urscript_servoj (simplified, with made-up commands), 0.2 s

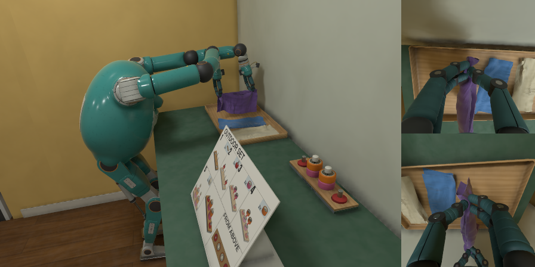R joints 116 23 -70 73 87 -95 -16, 520 82 157, 11 -2 -99, -2 100 -3, 0, tips 0 -7 147, 12 8 148, -12 8 149. L joints 110 31 -64 45 -104 85 -52, 713 82 160, 27 -4 -96, 1 -100 4, 0, tips 0 5 146, 12 -5 148, -12 -7 146. Torso joints 421. Base. Camera 196 -1453 667, 11 89 -43, 98 -16 -9
right: servoj([2.0262, 0.3948, -1.2267, 1.2761, 1.5232, -1.6606, -0.2799])
right: rq_move(255)
right: set_thumb([0.000, -0.007, 0.147])
right: set_index([0.012, 0.008, 0.148])
right: set_middle([-0.012, 0.008, 0.149])
left: servoj([1.9283, 0.5386, -1.1128, 0.7806, -1.8130, 1.4766, -0.9046])
left: rq_move(255)
left: set_thumb([0.000, 0.005, 0.146])
left: set_index([0.012, -0.005, 0.148])
left: set_middle([-0.012, -0.007, 0.146])
set_torso([0.421])
set_base([0.000, 0.000, 0.0000])

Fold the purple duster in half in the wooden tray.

right: servoj([2.0164, 0.3859, -1.2469, 1.2776, 1.5020, -1.6569, -0.2755])
right: set_thumb([0.000, 0.008, 0.140])
right: set_index([0.012, -0.004, 0.143])
right: set_middle([-0.012, -0.006, 0.143])
left: servoj([1.8812, 0.5492, -1.0638, 0.8309, -1.8632, 1.4581, -0.8818])
left: set_thumb([0.000, -0.007, 0.140])
left: set_index([0.012, 0.007, 0.142])
left: set_middle([-0.012, 0.001, 0.143])
